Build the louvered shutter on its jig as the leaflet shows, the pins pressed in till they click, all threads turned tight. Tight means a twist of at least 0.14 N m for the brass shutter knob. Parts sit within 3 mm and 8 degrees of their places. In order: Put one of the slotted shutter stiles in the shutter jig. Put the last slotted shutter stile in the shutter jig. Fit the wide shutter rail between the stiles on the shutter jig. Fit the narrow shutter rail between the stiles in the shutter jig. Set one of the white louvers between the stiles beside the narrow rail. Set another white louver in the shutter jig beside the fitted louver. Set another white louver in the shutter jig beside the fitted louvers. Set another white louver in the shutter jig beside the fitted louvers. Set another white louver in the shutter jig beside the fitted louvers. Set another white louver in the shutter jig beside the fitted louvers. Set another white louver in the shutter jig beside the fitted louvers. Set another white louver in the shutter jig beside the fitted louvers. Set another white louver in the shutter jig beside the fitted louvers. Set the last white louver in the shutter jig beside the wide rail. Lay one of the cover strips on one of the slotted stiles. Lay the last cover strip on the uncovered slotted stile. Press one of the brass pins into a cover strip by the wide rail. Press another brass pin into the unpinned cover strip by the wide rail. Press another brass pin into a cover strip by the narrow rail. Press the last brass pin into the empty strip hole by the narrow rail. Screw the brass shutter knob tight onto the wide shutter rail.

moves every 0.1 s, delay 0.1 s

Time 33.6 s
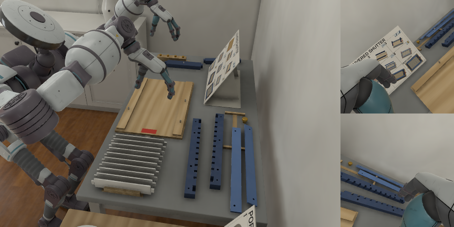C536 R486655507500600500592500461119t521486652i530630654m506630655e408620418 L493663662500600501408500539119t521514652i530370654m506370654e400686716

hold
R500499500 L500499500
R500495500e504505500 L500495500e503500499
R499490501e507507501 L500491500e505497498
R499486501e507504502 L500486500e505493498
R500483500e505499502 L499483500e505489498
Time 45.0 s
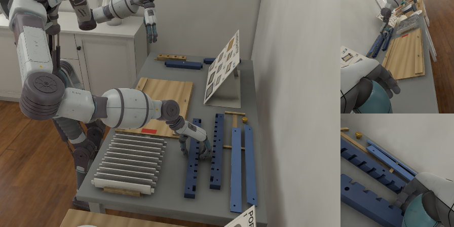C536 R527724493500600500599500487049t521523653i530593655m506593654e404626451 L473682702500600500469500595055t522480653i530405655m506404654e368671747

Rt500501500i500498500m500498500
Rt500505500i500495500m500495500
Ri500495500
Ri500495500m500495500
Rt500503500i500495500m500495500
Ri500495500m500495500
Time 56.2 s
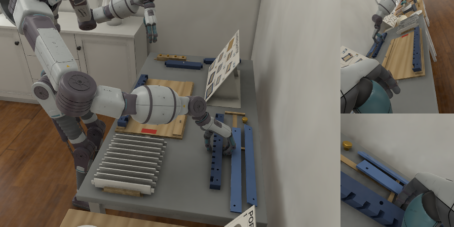C536 R553725499500600500599500483046t521524653i530591655m506591654e425633465 L473682702500600500469500595055t522480653i530405655m506404654e368671747

Rt500505500i500494500m500495500
Rt500505500i500499500m500495500
Rt500507499i500495499m500498500
Rt502522494i500486496m500494498
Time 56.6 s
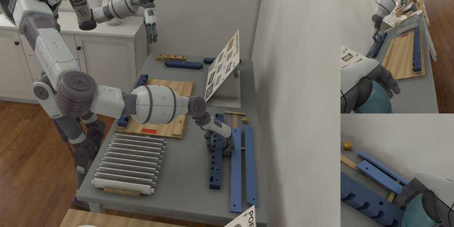C536 R553725499500600500599500483037t521528654i530586655m505586655e425633465 L473682702500600500469500595055t522480653i530405655m506404654e368671747

Rt503536488i499476493m501489496
Rt504540485i499473491m501487495
R500497500t504540485i499472490m501485494
R498484501
R495469503e495484489
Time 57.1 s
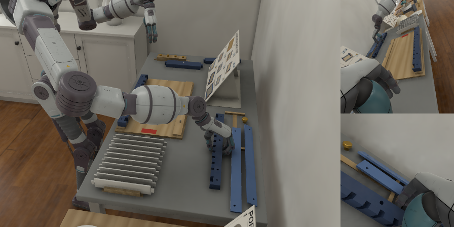C536 R552725499500600500599500483033t521531653i529585655m506585655e425633464 L473682702500600500469500595055t522480653i530405655m506404654e368671747

R481461510e486480483
R464463519e477483480
R450474528e471490480
R443485532e470495482
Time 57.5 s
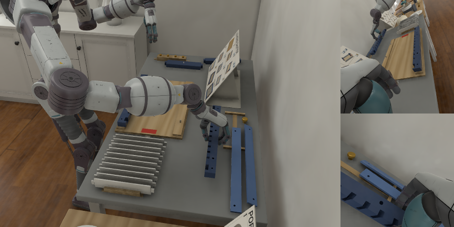C536 R545711503500600499599500483033t521531653i529585655m506585654e420626458 L473682702500600500469500595055t522480653i530405655m506404654e368671747

R440495536e472499486
R443497539e477501490
R449500547e489506497
R458502555e502513505
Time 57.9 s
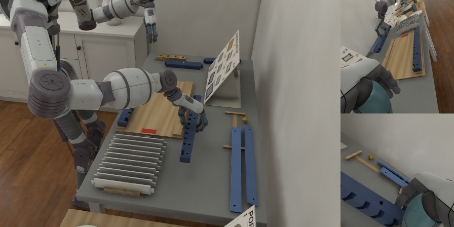C536 R522707518501600499598499483033t521531653i529585655m506585654e408625452 L473682702500600500469500595055t522480653i530405655m506404654e368671747

R477501564e520519516
R495499568e536523527
R512501569e547525537
R522502567e550524543
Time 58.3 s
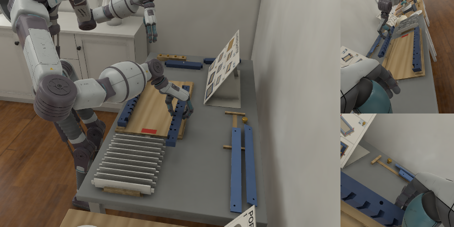C536 R511707539501600499598499483033t521531653i529585655m506585654e414632458 L472682702500600500469500595055t522480653i530405655m506404654e368671747

R528501564e549520547
R527506558e544519546
R520512543e531516537
R512516527
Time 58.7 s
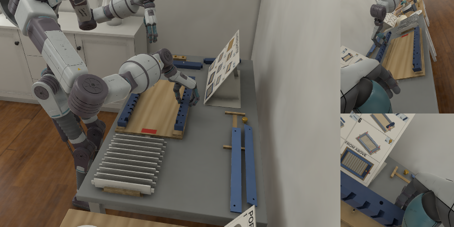C536 R522709568499600499599501483033t521531653i529585655m506585654e434641476 L473682702500600500469500595055t522480653i530405655m506404654e368671747

R506510512
hold
hold
R499500499501501500500
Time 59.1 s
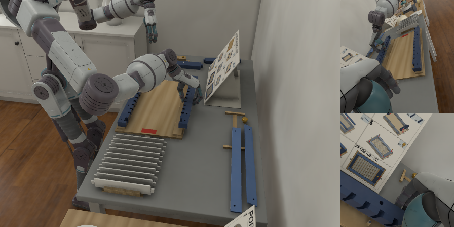C536 R526713576499600499599501483033t521531653i529585655m506585654e439645483 L473682702500600500469500595055t522480653i530405655m506404654e368671747

hold
hold
R496500500
R491501501501499499500
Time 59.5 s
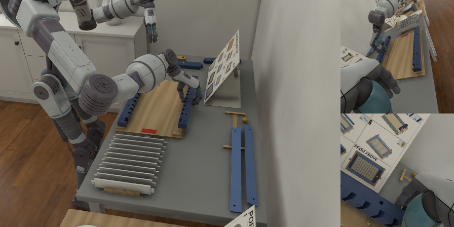C536 R525713576499600500598501482033t521531653i529585655m506585654e438645483 L473682703500600500469500595055t522480653i530405655m506404654e368671747

R487502501
R487502502
R488502502501500500500
R489502502
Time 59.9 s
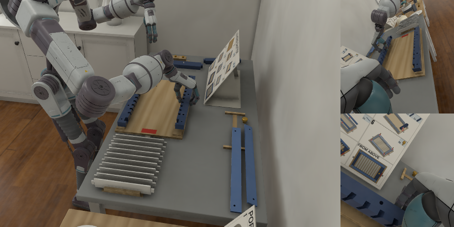C536 R521714576500600501599500483033t521531653i529585655m506585654e436647481 L473682702500600500469500595055t522480653i530405655m506404654e368671747

R493503501501500500500
R497504500e499499499
R500506500
R501506500
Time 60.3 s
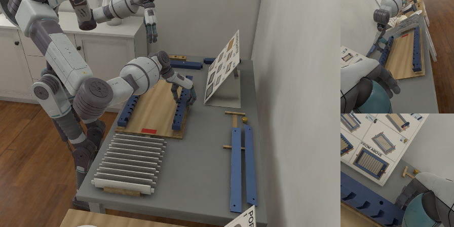C536 R518715577500600502599500483033t521531653i529585655m506585654e434648480 L473682703500600500469500595055t522480653i530405655m506404654e368671747

R500505500
hold
hold
hold
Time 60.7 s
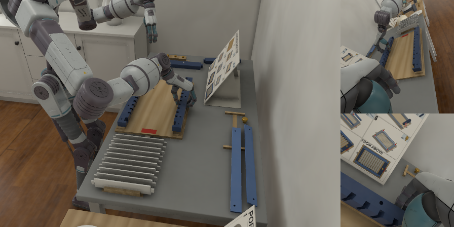C536 R518717577500600502599500483033t521531653i529585655m506585654e434648481 L473682703500600500469500595055t522480653i530405655m506404654e368671747

hold
R500502500
R500505500
R500506500
R500505500
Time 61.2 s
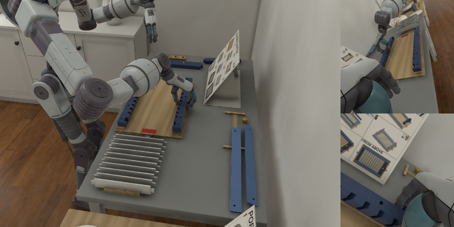C536 R518719576500600502599500483033t521531653i529585655m506585654e434648481 L473682702500600500469500595055t522480653i530405655m506404654e368671747

hold
hold
hold
Rt502530491i500478494m500489497 L517507499500501500500t500502500i500498500m500498500
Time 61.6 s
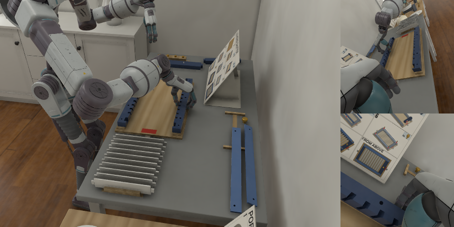C536 R518719577500600502599500483033t521531653i529585655m506585654e434649481 L473682703500600500469500595055t522480653i530405655m506404654e368671747

Rt501511498i500493499m500496499 L534515497500504500500t500505500i500495500m500495500
Rt500499500i500501500m501500500 L550522495500509500500
R501501500500500500500m501500500 L556526494500513500500e559496505
Rm500501500 L559527494500516499500e565496500
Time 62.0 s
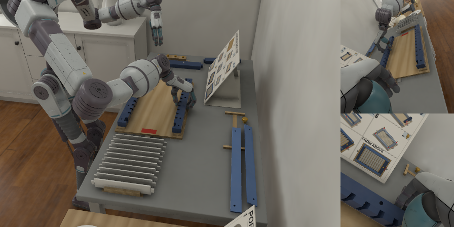C536 R518719576500600502599500483035t521530653i529585655m505586655e434649481 L481686702500600500473500596061t522482653i530402655m506401654e380670749

R500500500t500500499i500501500 L559526493500517499500e566488503
Rt500498500i500503500m500503500 L555524493500517499500e563472512
R500499500t501494500i500507500m500507500 L550524495500516499500e558474507
R500490500t501493500i500507499m500508499 L549526497500514498500e555490489
